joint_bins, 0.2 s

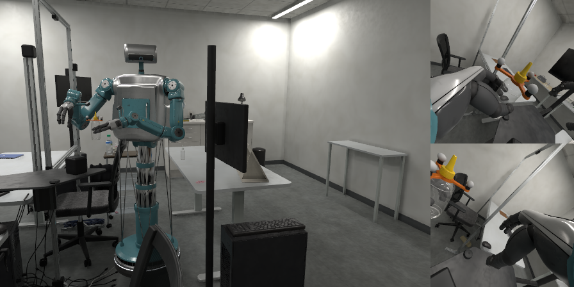R joints 22 32 -12 127 29 -79 18, 485 -220 442, 32 9 -94, 91 25 34, 70, tips 15 4 124, 24 89 126, 6 89 125. L joints 15 11 -45 117 -14 -50 109, 455 -49 412, 40 -85 -34, -91 -42 1, 30, tips 15 -24 124, 24 -68 125, 6 -69 125. Torso joints 498. Base. Camera 1872 994 626, -95 -25 -17, -26 97 1

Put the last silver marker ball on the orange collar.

128 128 128 128 128 128 128 185 128 128 128 128 128 128 128 128 128 128 128 128 128 128 128 128 39 128 128 128 128 128 128 128 128 128 128 106 118 128
